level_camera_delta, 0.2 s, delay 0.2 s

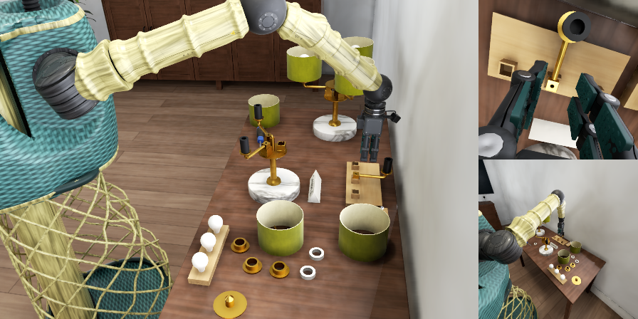R 371 804 1261, -3 100 0, -21 -1 -98, 36. Base. Camera 937, -4 53 84, 100 7 0

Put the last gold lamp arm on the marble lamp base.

R505530499500500500500 B500500500
